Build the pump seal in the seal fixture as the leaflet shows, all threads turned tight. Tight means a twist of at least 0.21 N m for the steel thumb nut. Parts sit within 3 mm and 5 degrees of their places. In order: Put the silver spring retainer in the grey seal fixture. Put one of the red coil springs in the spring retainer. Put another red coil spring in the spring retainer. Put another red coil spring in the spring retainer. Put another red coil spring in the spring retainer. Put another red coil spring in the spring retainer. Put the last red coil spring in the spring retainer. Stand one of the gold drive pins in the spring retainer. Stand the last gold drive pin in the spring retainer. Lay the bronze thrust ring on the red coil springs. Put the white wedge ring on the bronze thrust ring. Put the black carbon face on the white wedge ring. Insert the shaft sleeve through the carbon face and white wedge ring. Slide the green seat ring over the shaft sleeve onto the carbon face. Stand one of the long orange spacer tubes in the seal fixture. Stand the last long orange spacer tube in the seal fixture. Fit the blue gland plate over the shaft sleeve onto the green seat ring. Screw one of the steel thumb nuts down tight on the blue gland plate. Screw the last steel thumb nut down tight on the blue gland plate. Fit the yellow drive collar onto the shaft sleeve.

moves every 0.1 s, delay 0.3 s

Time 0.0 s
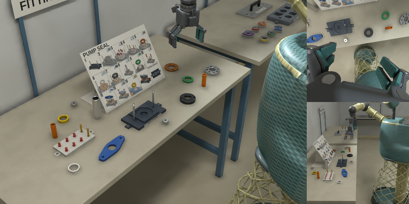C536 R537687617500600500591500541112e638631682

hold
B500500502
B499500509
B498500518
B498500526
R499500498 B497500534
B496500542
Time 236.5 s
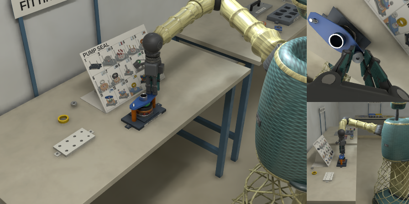C536 R503749624501600499543500590028e581676714

R500499499500524500500
R500499499500518500500e499503500
R500499499500516500500
R500499499500516500500
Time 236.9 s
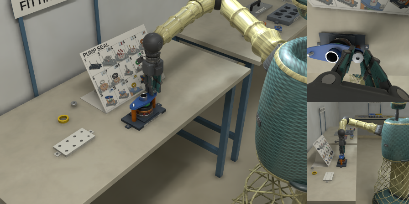C536 R503749624501600500585500553028e581675714

R500499499500518500500
R500499499500530500500
R500499499500541500500
R500499499500536500500
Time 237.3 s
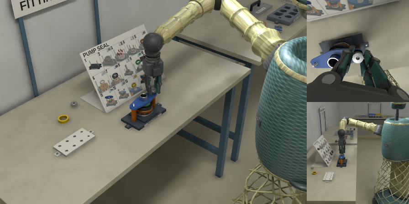C536 R503749624501600500596500529028e581676714

R500499499500524500500
R500499499500518500500
R500499499500517500500
R500499499500516500500
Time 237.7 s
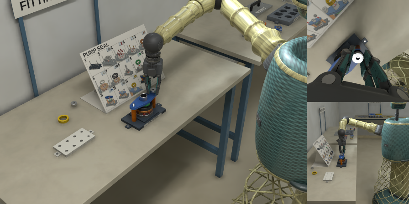C536 R503749624500600499598500482028e582675714

R500499499501517499500e497502499
R500499499501528499500
R500499499500542500500
R500499499500550501500
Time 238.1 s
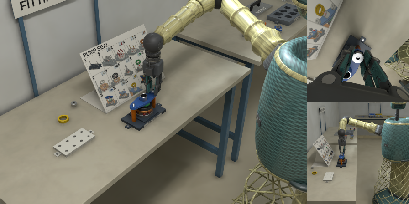C536 R503749624500600500591499458028e582674714

R500499499500551500500
R499500499501550500500
R499500499501549500500e499498499
R499499499501539500500
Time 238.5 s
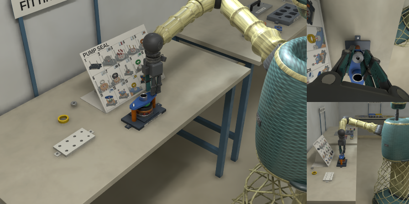C536 R503749624501600500538499407027e581673713

R500499499501526501500
R500499499501518501500
R500499499500517500500
R499499499500517500500
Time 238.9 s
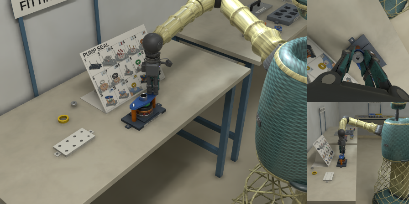C536 R503749624501600500484500401027e581673713

R499499499500517500500
R500499499500526500500e500501500
R500499499501540500500
R500500500501548500500
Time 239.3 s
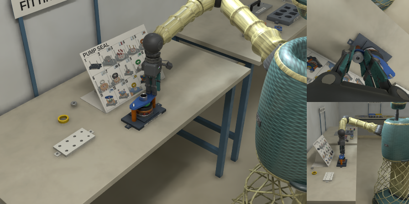C536 R503749624501600500456500410027e581672713

R500500499501551500500
R500499499501541500500e499499500
R500499500500526500500
R500499500500518500500
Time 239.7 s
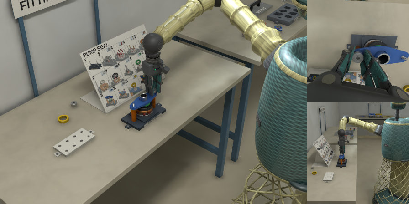C536 R503749624501600500409501459027e581671713

R500499500500516500500
R500499499500516500500
R500499499501517500500
R500499499501512500500
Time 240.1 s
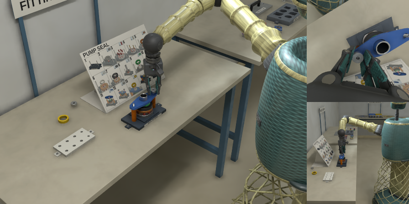C536 R503749624501600500400501491027e581671713

R500499500500505500500
hold
hold
R500499500500496500510
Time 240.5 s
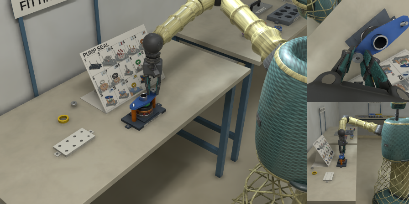C536 R503749624501600500400501509027e581670713

R500499500500489500500
R500499499500474500500
R500500499500459500500e499504500
R500500499500451500500
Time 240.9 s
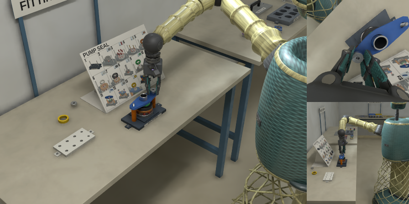C536 R503749624501600500400501504034e581670713

R501500500500451500500
R501499500500451500500
R500500499500450500500e499505501
R500500499500451500500
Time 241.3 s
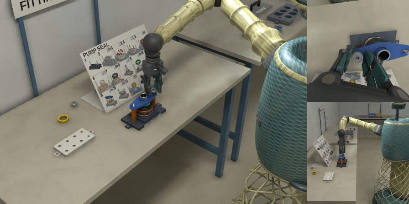C536 R503749624501600500416501445038e581671713

R500500500500451500500
R500499500500450500500
R500499499499450500500
R500500499499451500500e500504500
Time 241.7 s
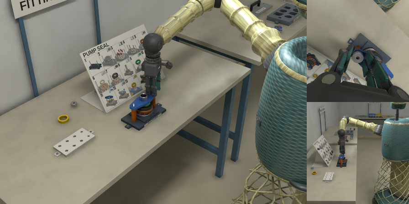C536 R503749624501600500486500401038e581673713

R500500499500451500500
R500500500500451500500
R500499499500451500500e500504501
R500499499500451500500
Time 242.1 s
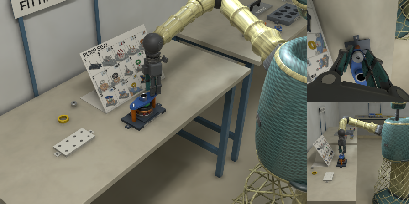C536 R503749624501600500559499419038e581674713

R500500500500451500500
R500500500500451500500
R501500499499450500500
R501500499499450500500e501504501
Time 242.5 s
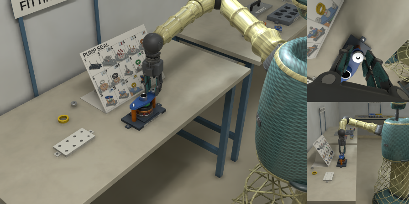C536 R503749624500600500596500471038e581675714

R500500499500451500500
R500500500500451500500
R500499499500451500500e500503501
R500499499500451500500
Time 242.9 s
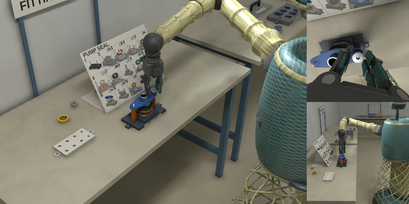C536 R503749624501600499584500554038e581676714

R500500500500450500500
R500500500500450500500
R501500499500451500500e499503500
R501499499500451500500
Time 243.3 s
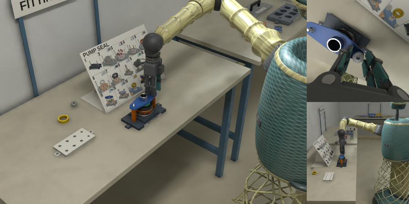C536 R503749624501600500524500597038e581677714

R500499500500466500500
R500499499500486500500
R500500499
hold
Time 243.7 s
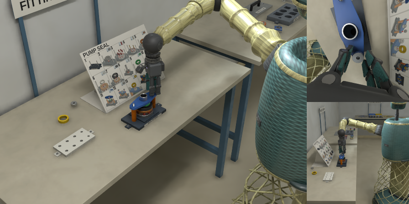C536 R503749624501600500460500591038e581677714

R500500499500500500487
R500499499500503500500
R500499500500507500500
R500499499500520500500
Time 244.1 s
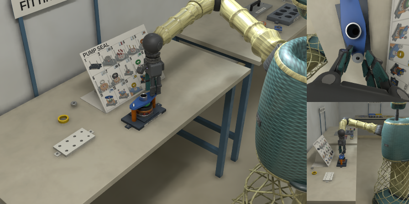C536 R503749624501600500458500591038e581677714

R500499499500536500500e500501500
R500499499500545500496
R500499499500547500500
R500499499501547500500
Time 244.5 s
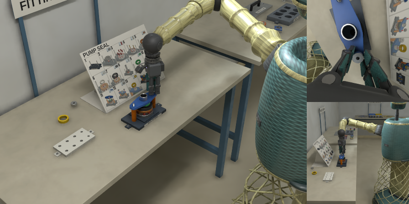C536 R503749624501600500487500599028e581677714

R500499499501547500500
R500499499500547500500e500501500
R500499499500547500500
R500499499501547500500
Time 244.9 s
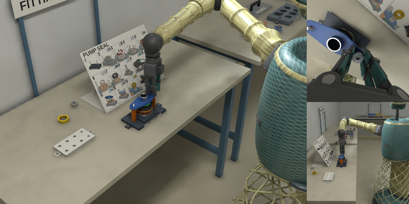C536 R503749624501600500556500583027e581676714

R500499499501547500500
R500499499500546500500
R500499499500547500500
R500499499500547500500e500501500
